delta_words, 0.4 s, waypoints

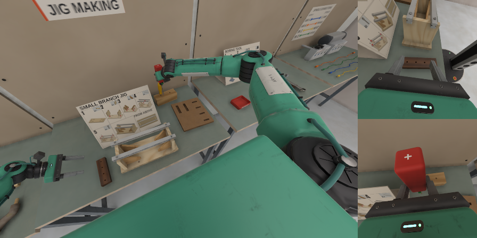R -122 478 720, -40 68 61, 84 1 54, 42. L -496 635 199, 74 58 33, 40 1 -91, 70. Base. Camera 763, 0 79 61, 100 0 0

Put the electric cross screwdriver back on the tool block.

R right 38 down 32 away 93 tipaway 7 cw 3 tipleft 4 close 10 L right 0 B500500500
